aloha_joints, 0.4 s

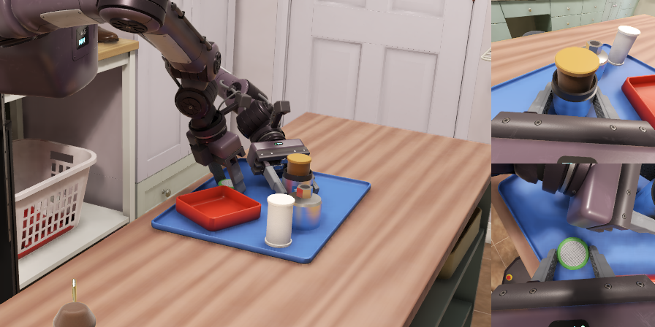R joints 107 34 -126 122 -40 -16 -57, 433 -45 20, 29 31 -91, 73 -69 0, 51. L joints 45 32 -70 92 -16 -8 -127, 568 -85 32, 48 -79 -39, -85 -52 0, 58. Torso joints 710. Base. Camera 602 -1488 591, -9 94 -34, 99 11 5
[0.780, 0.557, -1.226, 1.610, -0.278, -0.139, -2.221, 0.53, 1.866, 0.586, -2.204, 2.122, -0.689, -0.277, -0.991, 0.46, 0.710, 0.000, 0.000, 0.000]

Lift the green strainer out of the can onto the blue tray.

[0.780, 0.558, -1.225, 1.611, -0.277, -0.139, -2.221, 0.44, 1.864, 0.583, -2.204, 2.118, -0.689, -0.276, -0.991, 0.63, 0.710, 0.000, 0.000, 0.000]
